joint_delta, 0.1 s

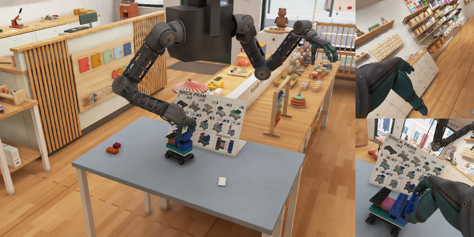R joints -18 41 -4 113 82 -96 -85, 252 -259 163, -20 8 -98, -28 95 14, 57, tips 15 9 124, 23 82 125, 6 82 125, -10 42 56. L joints 2 26 36 135 44 -90 -4, 449 437 466, 34 -1 -94, -94 0 -34, 96, tips 15 12 123, 21 -106 124, 4 -106 125, -13 -107 122. Torso joints 524. Base. Camera 1546 -1054 959, -78 45 -42, 51 86 -2

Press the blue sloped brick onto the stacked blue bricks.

R500500499498499501498485t503536492i499481497m499481495r500500501 B500500500
